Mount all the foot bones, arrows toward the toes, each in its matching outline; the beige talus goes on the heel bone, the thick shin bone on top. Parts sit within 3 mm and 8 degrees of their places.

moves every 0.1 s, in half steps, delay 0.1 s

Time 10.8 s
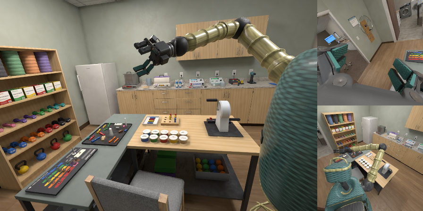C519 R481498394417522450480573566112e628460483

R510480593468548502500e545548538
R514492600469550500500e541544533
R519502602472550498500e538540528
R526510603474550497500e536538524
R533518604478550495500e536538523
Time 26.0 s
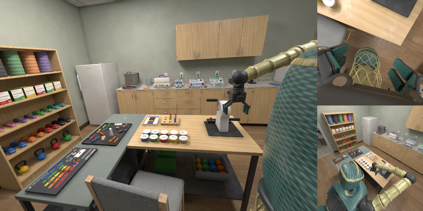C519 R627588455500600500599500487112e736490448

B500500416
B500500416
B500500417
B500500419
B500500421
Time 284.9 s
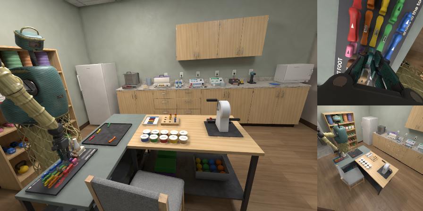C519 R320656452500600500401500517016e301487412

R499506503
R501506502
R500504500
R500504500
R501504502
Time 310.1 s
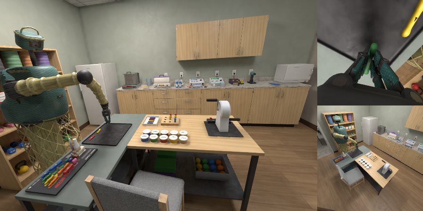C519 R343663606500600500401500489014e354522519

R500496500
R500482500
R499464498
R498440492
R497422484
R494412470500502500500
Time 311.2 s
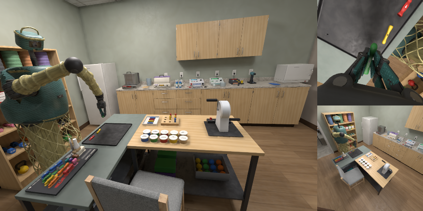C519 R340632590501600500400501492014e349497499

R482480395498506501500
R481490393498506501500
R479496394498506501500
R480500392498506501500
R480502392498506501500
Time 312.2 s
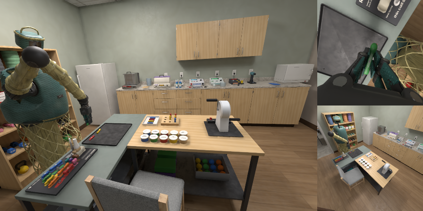C519 R329627533500600500400500503014e330484448

R479500394498506501500
R481500393497506499500
R481500393497506499500e416498405
R481500393498506501500
R480500392498506501500
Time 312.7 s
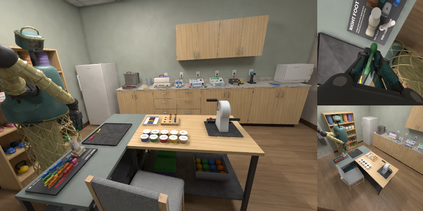C519 R323627504500600501400500509014e308482421

R481500393498506501500
R481500393498506501500
R481502393496506500500
R481508393496506500500e398510441
R482516395498506501500
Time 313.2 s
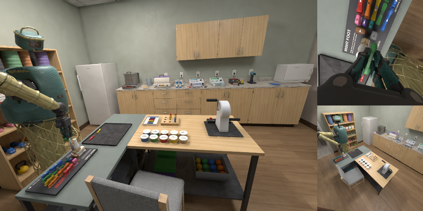C519 R317627474500600501401500514014e279482400

R482530400498506501500
R484546403496506502500
R487564415496506502500
R488576430e482552473
R491586446497502499500
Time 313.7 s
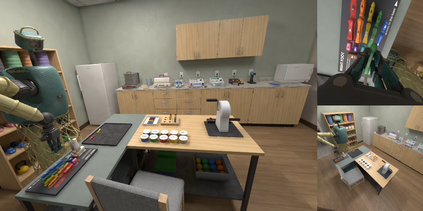C519 R312638448500600501402499520014e259490389

R494588465
R497572481
R501552493
R500532500e505532493
R500520500e499524494
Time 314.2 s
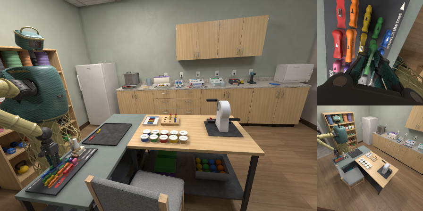C519 R310658439500600500402500521014e263505385

Re502510499
R500502500
hold
hold
hold
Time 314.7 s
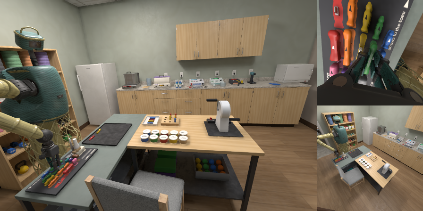C519 R310661439500600500402500521014e263508384

hold
hold
R499500503
R499502503
R501504502
R501506502
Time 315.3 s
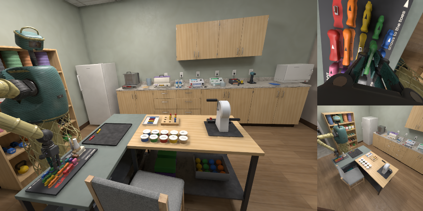C519 R310661439500600500402500521014e263508384

R501506502
R500504500
R500504500
R499504503
R501506502
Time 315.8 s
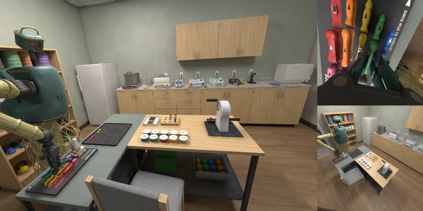C519 R310663439500600500402500521014e264509384

R500506500
R498506501
R498504501
R500504500
R501506502
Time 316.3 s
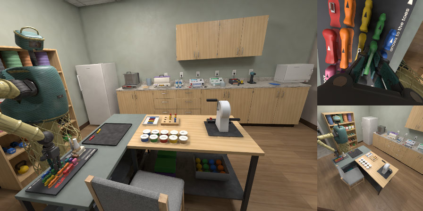C519 R310665439500600500402500521014e265510384

hold
hold
hold
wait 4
R500500500500500500510
hold
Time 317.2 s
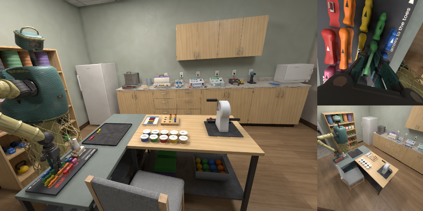C519 R310666439500600500402500521014e266511384

hold
R499498503
hold
R498488501
R500470500
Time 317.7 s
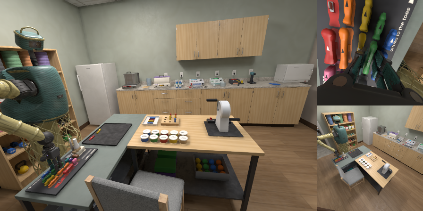C519 R310665439500600500402500521024e266511384

R501446502
R501424506
R501408520e467434510
R502402532e474432515
R504408549498498501500e493434521
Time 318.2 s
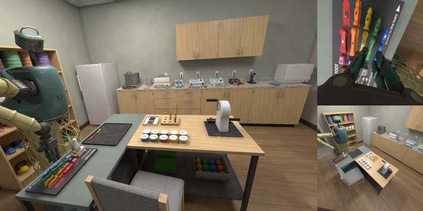C519 R311646442501600500402501521024e258498385

R506420566499496503500
R507436583501496502500
R509450596500494500500
R510466602500494500500
R510480607501494502500e595488545
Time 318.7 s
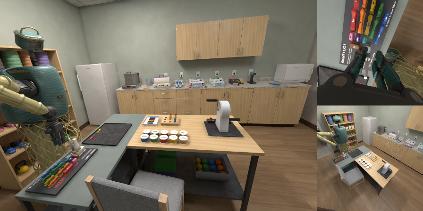C519 R313628463501600499401501517024e264484393

R509490609501494502500e606498553
R512496610502494499500
R512500610502494499500
R510502611503494501500
R510502611503494501500
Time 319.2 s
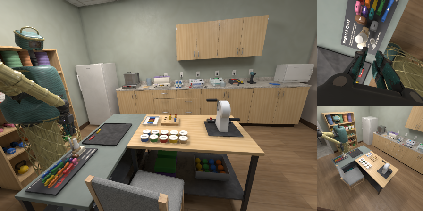C519 R316626492500600498401500511024e294482409

R510500611504494498500e593512581
R510500611504494498500e585514583
R509500609503492501500e583514591
R509500609503492501500e575512599
R510500611502494499500e571512599
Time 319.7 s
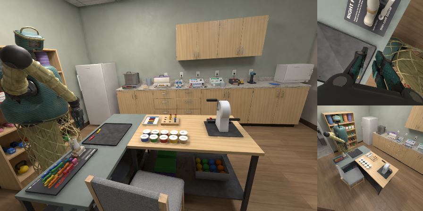C519 R319626522500600499400500505024e321484434

R510504611502494499500
R510508611503494501500
R511518608503494501500
R510530607502494499500
R508546598
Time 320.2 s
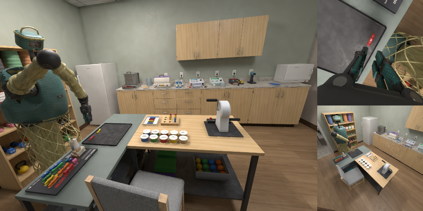C519 R322629551500600499400500499024e339488463

R508560590502496499500
R507576572502496499500
R506588557502496499500e535588563
R503590538
R503582523
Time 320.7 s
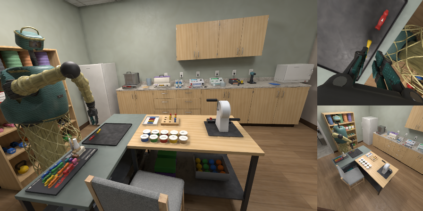C519 R324648571500600499400500496024e351505487

R502564513
R500542504
R498526501
R498514501
R499508503
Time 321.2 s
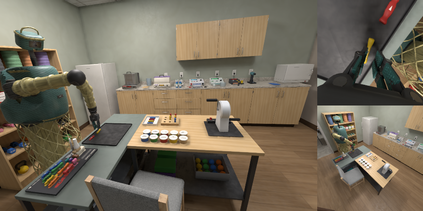C519 R324661573500600499400500496024e354519493

R501502502
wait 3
R500500500
hold
hold
R506508499500502500503
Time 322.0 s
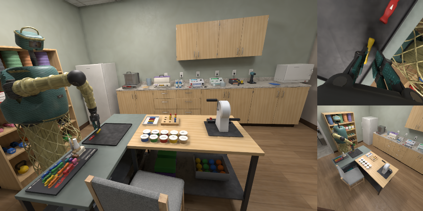C519 R325662574500600500400500496024e354520494

R513518498
R511526499500502500500
R506532499500502500500
R502530499
R500522500
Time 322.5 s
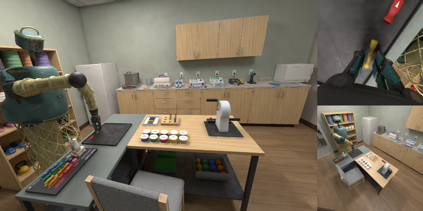C519 R327668573500600500400500497027e355524494

R498514501
R500508500
R500504500
hold
hold
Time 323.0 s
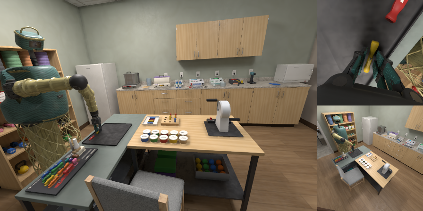C519 R327671573500600500400500497027e355528495

R500500500500500500473
hold
hold
hold
R500498500
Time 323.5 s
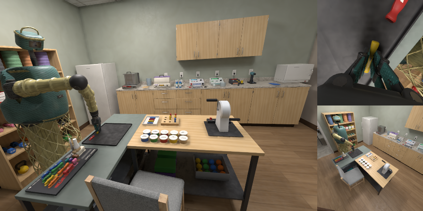C519 R327671573500600500400500497014e355528495

R500488500
R500478500
R500470500
R498466501
R499470503
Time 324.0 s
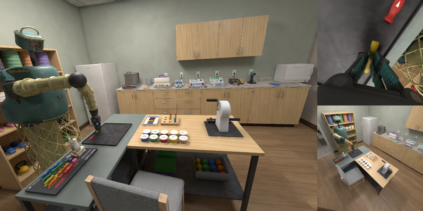C519 R327666573500600500400500497014e355524494

R501480502
hold
R500498500
hold
hold
R500482500
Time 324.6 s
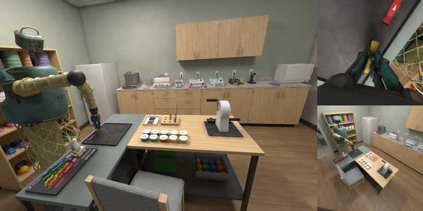C519 R327663573500600500400500497014e354520493

R499462498500502500500
R498436496500504500500
R498416492500506500500
R497404481501512502500
R498402472501520502500e471426441
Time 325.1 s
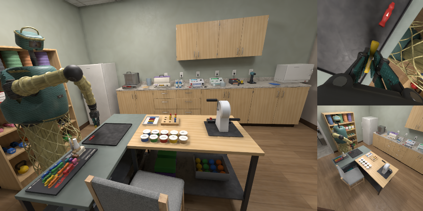C519 R327649572501600500400501500014e352509489

R500412460498528501500e469436433
R498430450498534501500e468446431
R496452446501536502500
R498470445500538500500
R498486445498538501500
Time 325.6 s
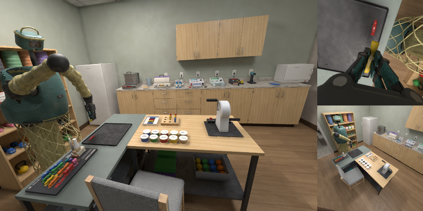C519 R326628561500600500404500527014e343492471

R499494447498538501500
R498500445500538500500
R498500445500538500500
R496500446500538500500
R496500446498538501500
